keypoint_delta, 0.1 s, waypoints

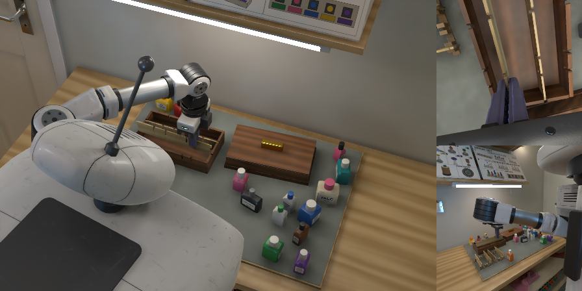R -52 1214 1095, -2 100 1, 37 -1 93, 2. Base. Camera 1303, 1 75 66, 100 -1 0

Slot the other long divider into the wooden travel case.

R501512500502501504498501495 B500500500
